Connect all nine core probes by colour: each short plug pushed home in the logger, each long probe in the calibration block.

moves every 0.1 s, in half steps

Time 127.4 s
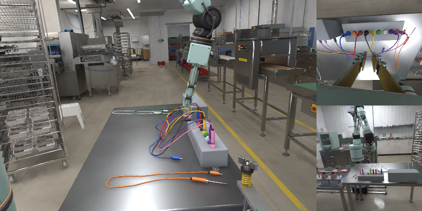C516 R527564479478598503484499401022e471397441

R442546422495512481500
R446558427492510481500
R452570435492510481500
R461576447494510485500
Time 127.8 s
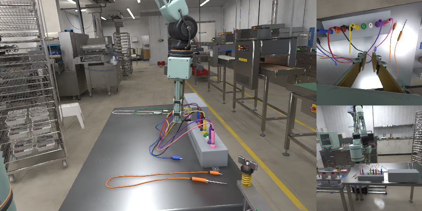C516 R515576463494600502475500403022e467390437

R469578456496508489500
R480564471496504492500
R489542486
R492520494
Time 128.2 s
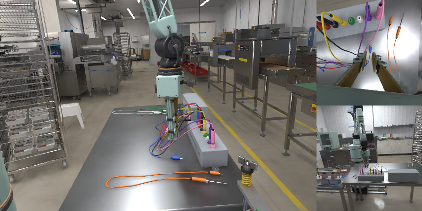C516 R510590456500600501471501404022e471395438

hold
hold
hold
hold
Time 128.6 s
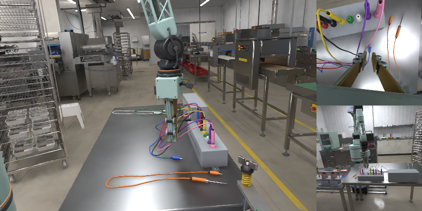C516 R509591456500600500471500404022e471396438

R501520498500498500500
R501542496500496500500
R503560497500496500500
R500562500500496500500
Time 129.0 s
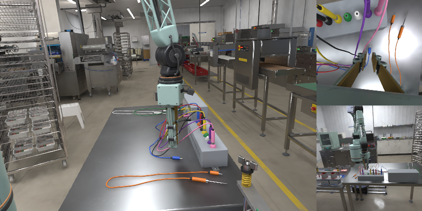C516 R510599455500600500474500404022e475402440

R499560502500496500500
R500554500
R498540499
R500522500
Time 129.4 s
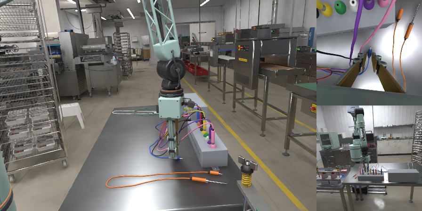C516 R510610456499600500475499403022e480412442

R500510500
hold
hold
hold
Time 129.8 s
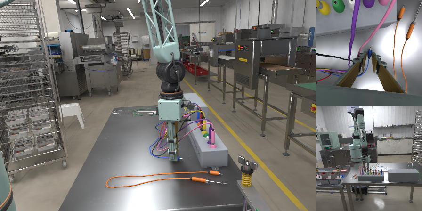C516 R510611456500600500475500403022e481413442

R500500500500500500477
hold
hold
hold
